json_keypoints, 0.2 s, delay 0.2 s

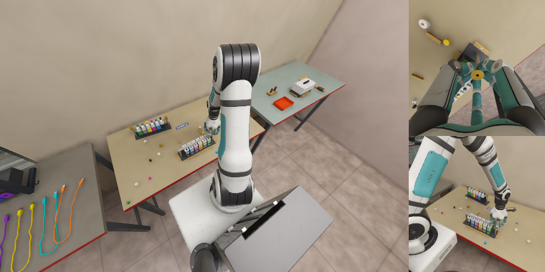R 455 -203 108, 0 0 -100, -96 29 0, 20, tips 0 -15 147, 16 -5 147, 11 16 147, -12 16 147, -17 -5 146. Base. Camera 3 147 861, 49 -31 -82, -53 -85 0
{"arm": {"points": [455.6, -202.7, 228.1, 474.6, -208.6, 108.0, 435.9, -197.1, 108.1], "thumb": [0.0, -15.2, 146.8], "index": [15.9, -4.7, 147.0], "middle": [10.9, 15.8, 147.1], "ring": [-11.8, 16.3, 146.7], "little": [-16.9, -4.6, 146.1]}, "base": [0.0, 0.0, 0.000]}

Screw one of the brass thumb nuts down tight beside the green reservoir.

{"arm": {"points": [455.7, -203.3, 227.8, 476.5, -208.4, 107.8, 434.4, -197.2, 107.9], "thumb": [0.0, -17.0, 146.1], "index": [17.8, -5.1, 146.4], "middle": [12.2, 17.2, 146.7], "ring": [-12.2, 17.7, 146.5], "little": [-18.0, -4.6, 145.8]}, "base": [-0.2, 0.0, 0.000]}
